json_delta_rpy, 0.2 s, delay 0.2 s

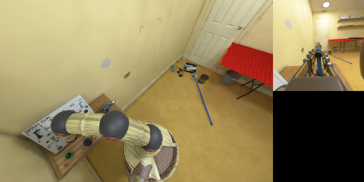R 493 37 150, -7 -100 1, -100 7 -2, 23. Base. Camera 24 136 956, 37 -47 -80, -78 -62 0

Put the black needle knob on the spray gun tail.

{"arm": {"rotation": {"roll": 0.1, "pitch": 0.2, "yaw": 0.0}, "grip": 0.27}}
